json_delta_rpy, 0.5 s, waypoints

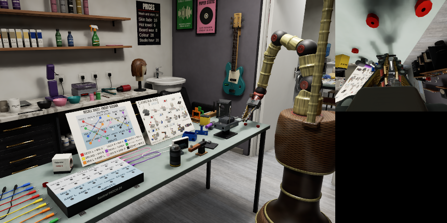R 420 38 79, 8 76 -65, -99 10 0, 13. Base. Camera -264 1743 629, 62 -74 -27, -77 -64 -1

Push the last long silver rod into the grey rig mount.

{"arm": {"position": {"x": 0.9, "y": 16.5, "z": -0.4}, "rotation": {"roll": 0.5, "pitch": 0.1, "yaw": 0.0}, "grip": 0.05}, "base": {"forward": 0.0, "left": 0.1, "turn_left": 0.0}}
